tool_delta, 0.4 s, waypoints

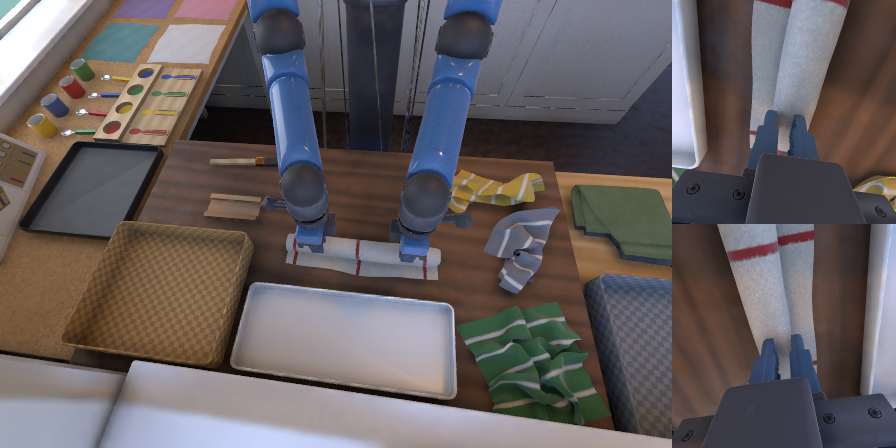R -83 668 323, 0 100 0, -14 0 -99, 16. L 114 668 295, 0 100 1, 14 -1 99, 16. Base. Camera 1540, -6 87 49, 100 6 0

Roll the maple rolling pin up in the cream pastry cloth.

R501517502 L499483503500500500499 B500500500
